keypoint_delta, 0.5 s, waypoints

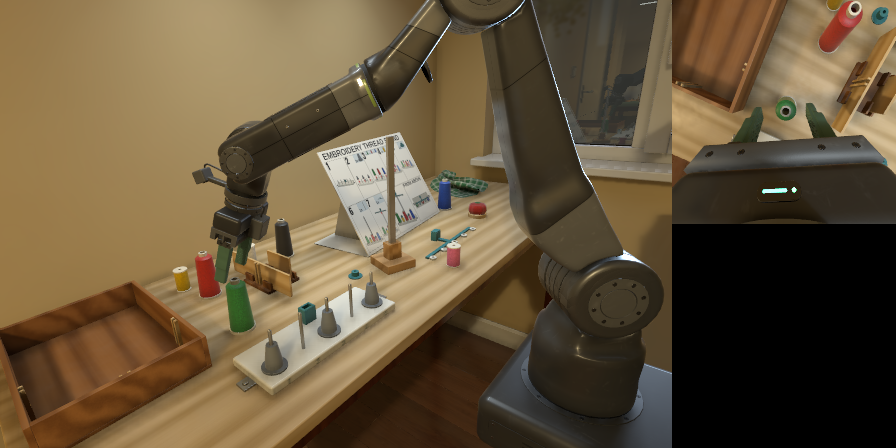R -208 288 635, -34 94 9, 26 0 97, 62. Base. Camera 419, -2 33 94, 100 7 0

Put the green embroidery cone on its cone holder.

R501548500 B500500500
